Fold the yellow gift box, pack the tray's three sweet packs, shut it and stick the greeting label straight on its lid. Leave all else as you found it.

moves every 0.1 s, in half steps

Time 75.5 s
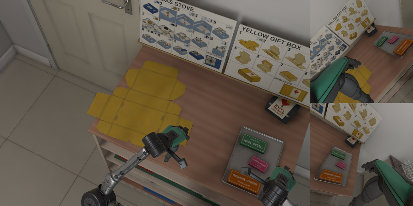C560 R591787332500600500565500576096t515488623i521606624m504606625r487607622l472604602e641749258 L514791369500600501435500424096t515512623i521394624m504394625r487393622l472396602e445802322

hold
R498492498 L500492498e506504506
R498476498e494478496 L498476498e519502515
R498456498502500498500e491460489 L498458498502500498500e525492520
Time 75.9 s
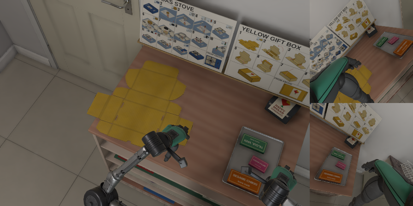C560 R591783332500600500565500576096t515488623i521606624m504606625r487607622l472604602e641748257 L514788369500600501435500424096t515512623i521394624m504394625r487393622l472396602e447803324

R498448498e491452487 L500448498e525480522
R500454498500500500500e491458489 L500454498e525476522
R502462500e493462491 L504460500e525478518
R504482502498500502500e496472494 L504480502498502502500e524490508
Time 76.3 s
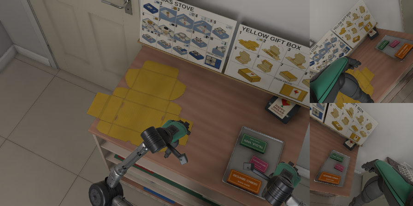C560 R591774331500600500565499576096t515488623i521606624m504606625r487607622l472604602e639738255 L514779368500600501435501424096t515512623i521394624m504394625r487393622l472396602e451798328

Re500490498 L504496502e520502505
R502502502 L502502502
hold
hold
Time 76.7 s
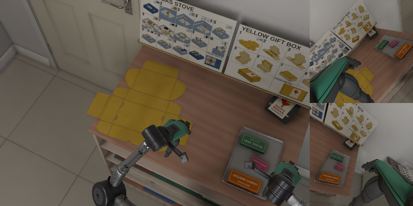C560 R592775332500600500565500576096t515488623i521606624m504606625r487607622l472604602e639737255 L515779369499600500435500424096t515512623i521394624m504394625r487393622l472396602e454799328

hold
B500501500
B499504501
B498508502
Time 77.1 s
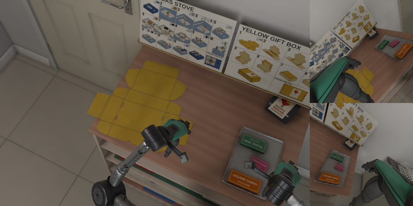C560 R591774332500600500565500576096t515488623i521606624m504606625r487607622l472604602e638737255 L514779369499600501435500424096t515512623i521394624m504394625r487393622l472396602e453799329

B497513504
B497518505
B496522506
B495526506
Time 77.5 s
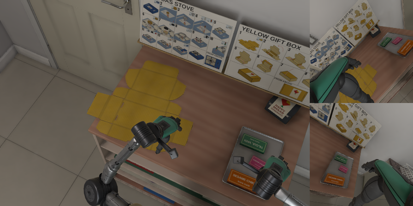C560 R583774337500600500563500577096t515488623i521606624m504606625r487607622l472604602e632737260 L505779373499600501436500423096t515512623i521394624m504394625r487393622l472396602e446799331

B494530507
B493534509
B493538510
B492541511
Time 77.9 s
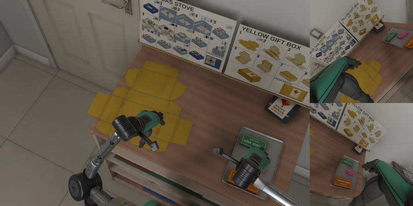C560 R567774345500600500562500579096t515488623i521606624m504606625r487607622l472604602e620737269 L489779379499600501438500422096t515512623i521394624m504394625r487393622l472396602e432799335

B491544511
B490547512
B490549512
B490551513
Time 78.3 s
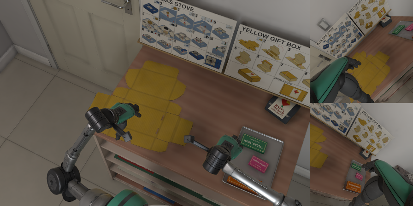C560 R546774356500600500559500581096t515488623i521606624m504606625r487607622l472604602e602737281 L467779387499600501440500420096t515512623i521394624m504394625r487393622l472396602e412799341

R498500500 B490552514
B489554514
B489555514
B489556514
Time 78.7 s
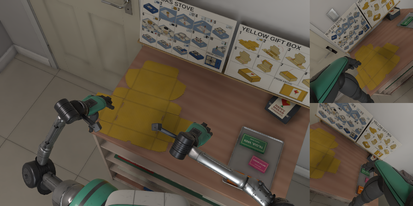C560 R522774367500600500556500583096t515488623i521606624m504606625r487607622l472604602e580737295 L441779395499600500444500417096t515512623i521394624m504394625r487393622l472396602e389799347

B489556514
B489556514
B489555514
B489554514
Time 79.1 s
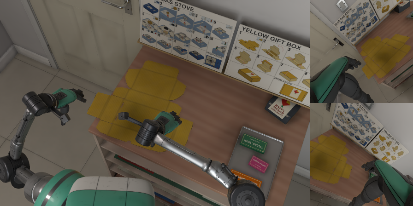C560 R496774378500600500552500585096t515488623i521606624m504606625r487607622l472604602e558737308 L415779402500600500447500415096t515512623i521394624m504394625r487393622l472396602e364799353

B489552514
B490551513
B490548513
B491546512
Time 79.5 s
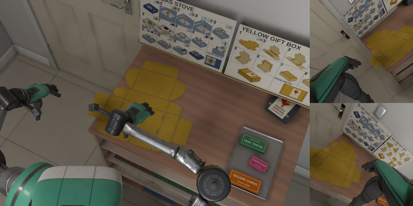C560 R473774386500600500549500587096t515488623i521606624m504606625r487607622l472604602e537737319 L390779408500600500450500413096t515512623i521394624m504394625r487393622l472396602e341799356

B491543511
B492541510
B493537510
B494534509
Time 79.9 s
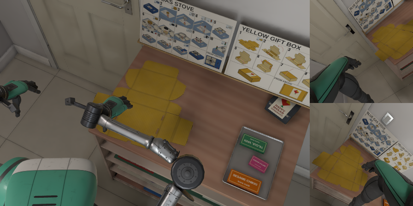C560 R454774392500600500546500589096t515488623i521606624m504606625r487607622l472604602e519737327 L371779412500600500453500412096t515512623i521394624m504394625r487393622l472396602e323799359

B494530508
B495526506
B496521505
B497517504
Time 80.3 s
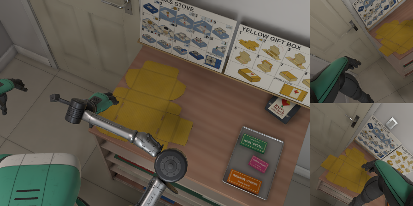C560 R442774396500600500545500589096t515488623i521606624m504606625r487607622l472604602e508737332 L359779414500600500454500411096t515512623i521394624m504394625r487393622l472396602e311799360

B497512504
B498508502
L502498498
hold
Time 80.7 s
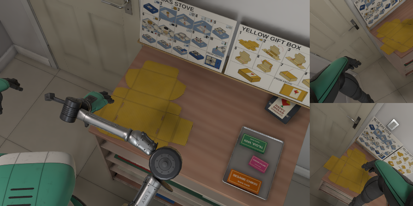C560 R439774397500600500544500590096t515488623i521606624m504606625r487607622l472604602e504737334 L355779414500600500455500411096t515512623i521394624m504394625r487393622l472396602e307799360

hold
hold
hold
hold
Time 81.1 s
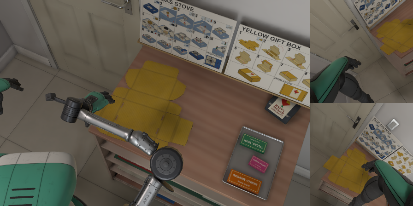C560 R440774397500600500544500590096t515488623i521606624m504606625r487607622l472604602e504737334 L356779414499600500455500411096t515512623i521394624m504394625r487393622l472396602e307799360

Lt505497501i500497499m500499500
Lt534476502i501487494m500492499r500497499
Lt557446489i503478488m500478495r499488496l498496497
Lt551421468i505469477m500465486r497476488l494493495
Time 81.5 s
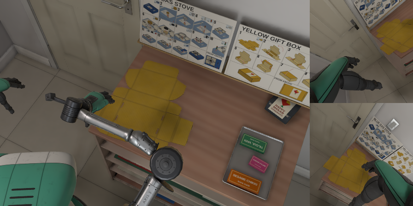C560 R440774397500600500544500590096t515488623i521606624m504606625r487607622l472604602e504737334 L356779414499600500455500411084t564476620i523378616m504377622r487385619l471395602e307799360

Lt513414454i504475480m500469484r496473484l491487489
Lt485436462m500481487l491485486
Lt479465477i501494494m501490491r498490492l494489489
Lt488487491i501500499m501496496r499496496l497495494
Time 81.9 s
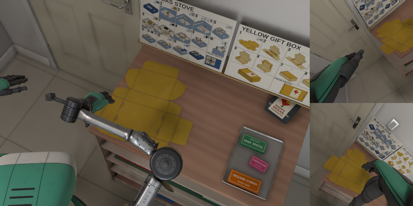C560 R439774397500600500544500590096t515488623i521606624m504606625r487607622l472604602e504737334 L356779414499600500455500411029t560398575i526359600m504350606r483361603l462382591e307799360

Lt496502505i502505505m500523515r500508506l498498498
Lt493512514i502516514m500580516r503554519l502521512
Lt485518518i502523517m501605476r506595493l510563507
Lt477519513i502518512m501576441r506585452l516578475
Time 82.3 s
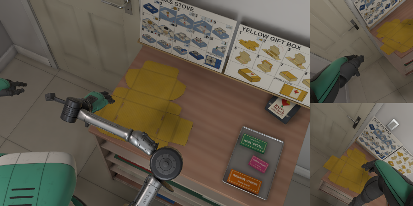C560 R439774397500600500544500590096t515488623i521606624m504606625r487607622l472604602e504737334 L356779414499600500455500411000t547412591i529378616m505449604r489441611l469430604e307799360

Lt483512506i501511506r503543440l512552453
Lt490507502i500509504l507516459
Lt498503500m500500493l502500482
Lt500502501r500500496l501499494
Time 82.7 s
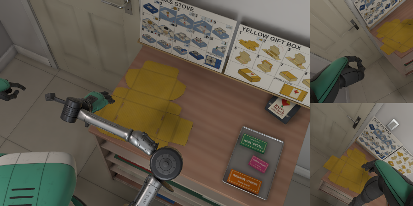C560 R440774397500600500544500590096t515488623i521606624m504606625r487607622l472604602e504737334 L356779414499600500455500411000t533421594i529389621m505460565r490462560l478463556e307799360

Rm500499500 Lt500502500
Ri498500500m500485500r500492501l500499501 Lt500501500
Ri496500500m500453485r500462496l502480507 Lt499500500
Ri495500500m501445465r502438471l505448498 Lt499500500
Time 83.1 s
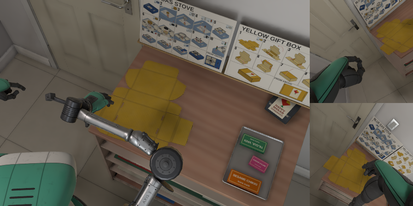C560 R440774397500600500544500590085t515488623i518605624m504571618r487579621l473591608e504737334 L356779414499600500455500411000t533422594i529390621m505460564r490463559l478462555e307799360

Rm502460454r502448450l507438471
Ri498500500m502484465r503476452l505461452
Rr501496474l502488464
Rl500501484
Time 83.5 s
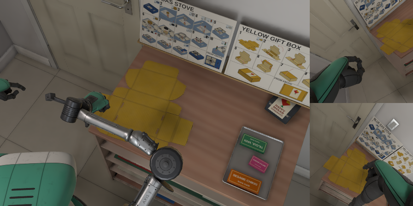C560 R439774397500600500544500590072t515488623i515605624m506544575r490540568l479538563e504737334 L356779414499600500455500411000t532422594i529390621m505460564r490463559l478462555e307799360

Rr500500498
Rr500500499l500501497 L516514507500504498500e495498490
Rl500500498 L543540519502510498500e489500481
L564562531504516496500e493504481
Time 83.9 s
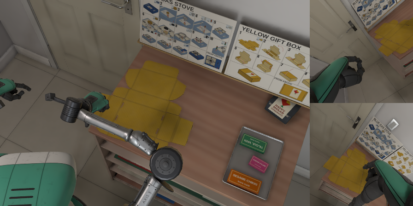C560 R439774397500600500544500590072t515488623i515606624m506544574r490540566l478539560e504737334 L361785416500600501451501413000t532422594i529390621m505460564r490463559l478462555e306798359

L574568535504518496500
L574568535504518494500
L574568535504516494500e508510505
L574568535506516494500e509508511
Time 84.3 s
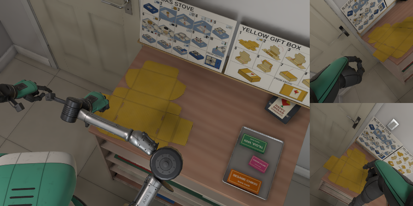C560 R440774397500600500544500590072t515488623i515606624m506544574r490540566l478539560e504737334 L376799424503600503441504420000t532422594i529390621m505460564r490463559l478462555e306799358

L576568537506518494500
L576570537506518494500
L576568537505518492500
L576568537505518492500
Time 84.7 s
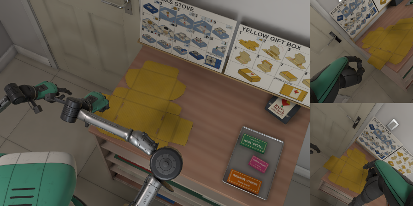C560 R440774397500600500544500590072t515488623i515606624m506544574r490540566l478539560e504737334 L391813431507600505431508428000t532422594i529390621m505460564r490463559l478462555e307796363

L578568537506518494500e529508540
L577568539506518494500e547534539
L579566540506518494500e560554534
L579566540506518494500
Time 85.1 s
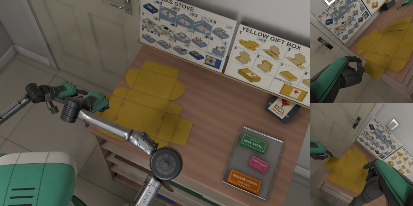C560 R439774397500600500544500590072t515488623i515606624m506544574r490540566l478539560e504737334 L406828439510599507423512438000t532422594i529390621m505460564r490463559l478462555e316801371

L580568538506518494500
L580566538506518494500
L580566538506516494500
L564552531506514494500
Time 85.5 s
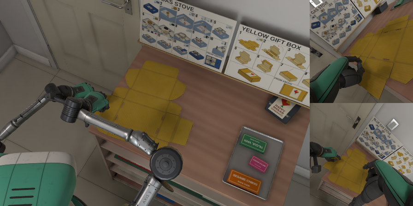C560 R440774397500600500544500590072t515488623i515606624m506544574r490540566l478539560e504737334 L422842446514599508416516447000t532422594i529390621m505460564r490463559l478462555e331811377

L535528516
hold
hold
hold
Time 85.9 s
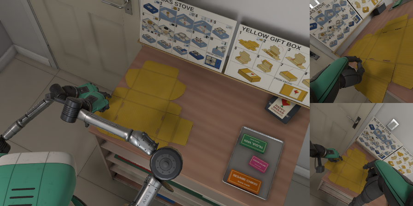C560 R439774397500600500544500590072t515488623i515606624m506544574r490540566l478539560e504737334 L424844448515598509415518450000t532422594i529390621m505460564r490463559l478462555e335813378

hold
hold
R498502500500500502500
R490504499497500508500
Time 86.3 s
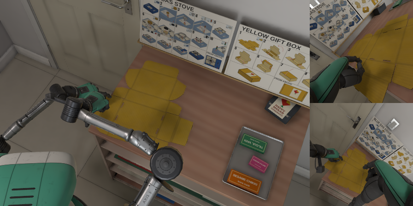C560 R439775397499600500544501590072t515488623i515606624m506544574r490540566l478539560e504737334 L424844448515598509416518450000t532422594i529390621m505460564r490463559l478462555e335813377

R480510501497500516500
R468514502494498526500e504514504
R456518503494498536500e506518504
R446518502491500543500e508526507
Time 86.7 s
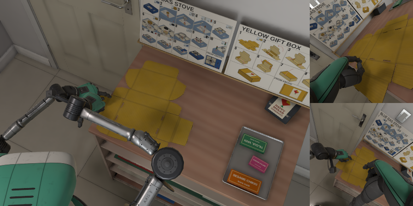C560 R431778397479598495542513590072t515488623i515606624m506544574r490540566l478539560e505740335 L424844448515598509416518450000t532422594i529390621m505460564r490463559l478462555e335813377

R436516500486504553500e505538512
R426510499484506563500e509546511
R420500500481508571500e514550507
R420488502476512579500e512554507
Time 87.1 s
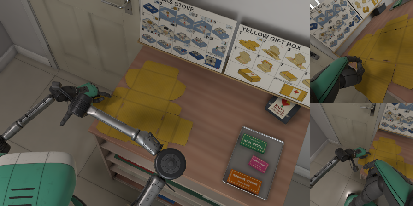C560 R414778397439578486534542584072t515488623i515606624m506544574r490540566l478539560e506749337 L424844448515598509416518450000t532422594i529390621m505460564r490463559l478462555e335813377

R421472507470516588500e512564507
R427454515465522596500e510566505
R442438526461528602500e512572501
R463422540454532607500e508576499
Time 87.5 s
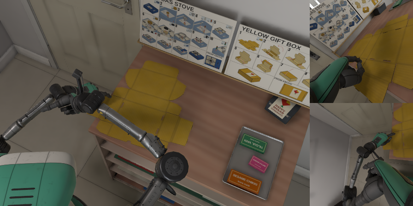C560 R399766401403518487506575565072t515488623i515606624m506544574r490540566l478539560e508761338 L424844448515598509416518450000t532422594i529390621m505460564r490463559l478462555e335813377

R492418558446536613500e506584494
R527414578440540616500e505584490
R565430597436544620500e503588484
R595452607438546616500e499590480
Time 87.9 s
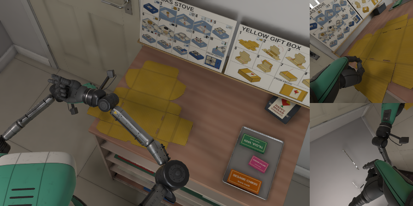C560 R407747419421443523453581536072t515488623i515606624m506544574r490540566l478539560e509778337 L424844448515598509416518449000t532422594i529390621m505460564r490463559l478462555e335813377

R605480600451546605500e493582479
R601506581468548588500e491576479
R596530565477552573500
R598552555478556563500e485566479
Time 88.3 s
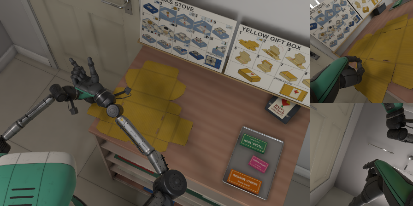C560 R430748436477421557425552542072t515488623i515606624m506544574r490540566l478539560e507793333 L424844448515598509416518450000t532422594i529390621m505460564r490463559l478462555e335813377

R605578545472560556500e484562477
R610602534466562552500e482560473
R609626520461562545500e480560471
R604644501455562541500
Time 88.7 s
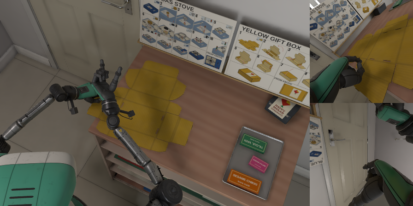C560 R454771443531439573432539562072t515488623i515606624m506544574r490540566l478539560e504805327 L424844448515598509416518450000t532422594i529390621m505460564r490463559l478462555e335813377

R599656485449560543500
R600648477447558566500e475542480
R596624479453556601500e472528494
R577596483465552622500e474512506
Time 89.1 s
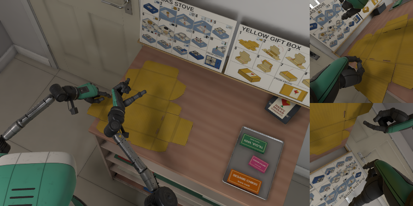C560 R476801439576496564439527574072t515488623i515606624m506544574r490540566l478539560e499814323 L424844448515598509416518450000t532422594i529390621m505460564r490463559l478462555e335813377

R553574482475550625500e477504512
R532562478480550617500e479502513
R512556473481548607500e481502513
R498548472481546595500e483502511
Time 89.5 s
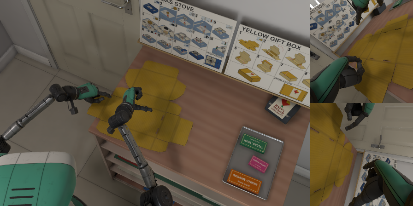C560 R481817434568565534459495591072t515488623i515606624m506544574r490540566l478539560e495814325 L424844448515598509416518450000t532422594i529390621m505460564r490463559l478462555e335813377

R488538471482544585500e485500509
R484526473483542577500e485500509
R480514477485538567500e487498509
R479508483486532557500e491498509
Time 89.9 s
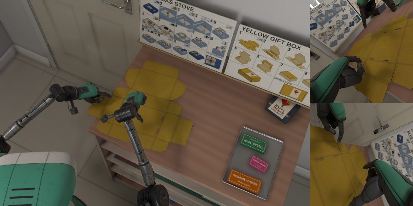C560 R476823427531595510489493599072t515488623i515606624m506544574r490540566l478539560e492815327 L424844448515598509416518450000t532422594i529390621m505460564r490463559l478462555e335813377

R481500487489528547500e493496508
R485496489491524539500e494496506
R487494491494520532500e494498504
R490496493494514524500e496498504
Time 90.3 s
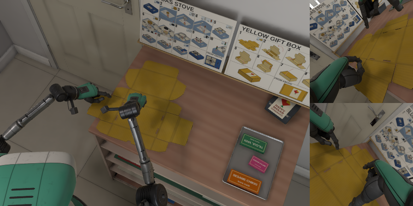C560 R472823425505600502506498600072t515488623i515606624m506544574r490540566l478539560e491814328 L424844448515598509416518450000t532422594i529390621m505460564r490463559l478462555e335813377

R492496497495508516500e498498504
R496496500497504508500
hold
hold
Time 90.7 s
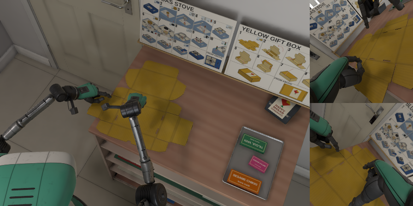C560 R471822425500600500509500600072t515488623i515606624m506544574r490540566l478539560e491814329 L424844448515598509416518450000t532422594i529390621m505460564r490463559l478462555e335813377

R500534498e517504487 L496540500
R502570498e532506474 L494576500
R504592498e540504471 L494568498
R502588500e534502474 L500526500
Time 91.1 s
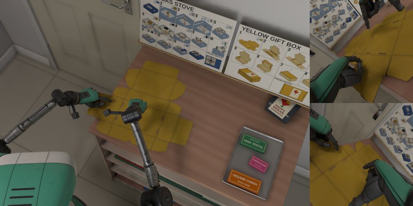C560 R471836425500600500509500600072t515488623i515606624m506544574r490540566l478539560e496814325 L423855448515598509415518450000t532422594i529390621m505460564r490463559l478462555e335815375

R502586498e518508477
R502582496e502518478 L500502500
R502560498e495516484 L498510500
R500536498e497510490 L500518500
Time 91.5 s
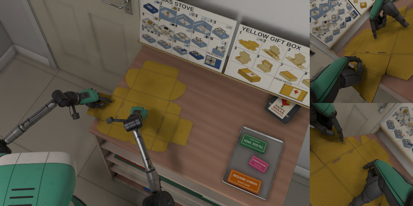C560 R471851425500600500509500600072t515488623i515606624m506544574r490540566l478539560e497817321 L423857448515598509415518450000t532422594i529390621m505460564r490463559l478462555e335816375

R500512500 L500514500
hold
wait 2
L500500500
R500502500 L502502500
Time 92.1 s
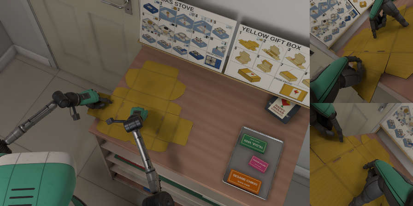C560 R471852424500600500509500600072t515488623i515606624m506544574r490540566l478539560e497817320 L423858448515598509415518450000t532422594i529390621m505460564r490463559l478462555e336816374

L502504500
R500504500 L502504500
R501504486500502500500 L503504488
R503504462500504500500 L506504466
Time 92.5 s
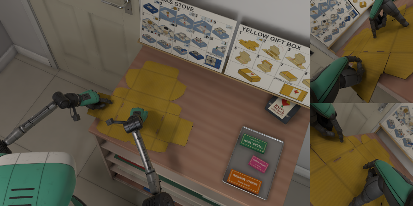C560 R471852423500600500510500600072t515488623i515607623m506544574r490540566l478539560e497817320 L424858447515598510416518450000t532422594i528389621m505460564r490463559l478462555e336816374

R506504442500506500500 L510506449i500502500
R507504434i500498501 L510506443498502502500i500503501
R505504434500504500500 L510506441498504502500
R505504434498506500500 L512506441
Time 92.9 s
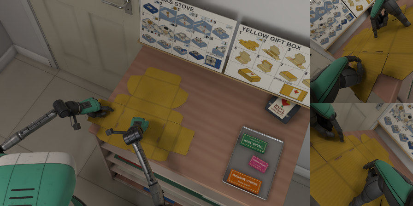C560 R472852410500600501513499599071t515489623i515605624m506544574r490540566l478539560e502821310 L426859435516598509415518451000t532422594i528388620m505460564r490463559l478462555e332818370

R505504434498506500500 L512508441i501504502
R505506434498506500500 L510510441500504502500i502505502
R505506434500506500500t501499499 L510510441i502506502
R505506434 L510510441i502507503
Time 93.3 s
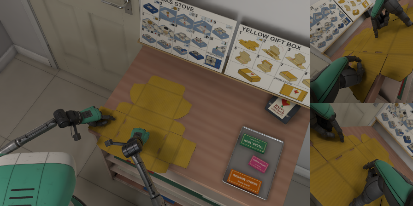C560 R473852397500600501518499598072t515488623i515606624m506544574r490540566l478539560e505823299 L428859424517598510415520452000t532422594i528387620m505460564r490463559l478462555e329819365

R505506434498504500500t501499500 L512510441i501508503
R507504434498506500500t502499500 L512510439496504504500i501508503
R504504448t501499500 L507510450
R502504472i500498501 L504512472i501509503
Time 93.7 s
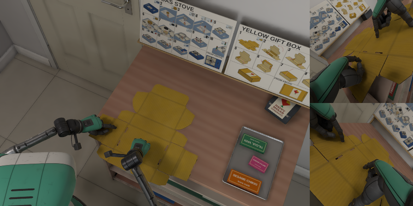C560 R474852386500600501520499598073t516487623i515606623m506544574r490540566l478539560e508824288 L430859414518598509414520453000t532422594i528387620m505460564r490463559l478462555e327820361

hold
Li502510503
hold
Rt500501500 L498494504500508502500i502510503
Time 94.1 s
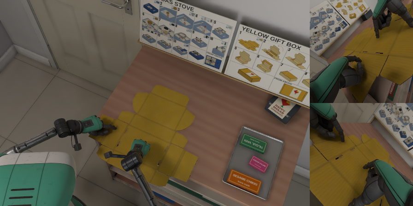C560 R474852386500600501520499598073t516487623i515606623m506544574r490540566l478539560e508824288 L431859414518598509414520453000t532422594i529389621m505460564r490463559l478462555e327821361

Ri501497501 L495464518501518492500
R500504498506500498500 L494434532503524484500
R498506496517500491500t499501500 L495418538504528478500i499498500
R497508492527500486500t499502500 L499418542504528478500i499493498
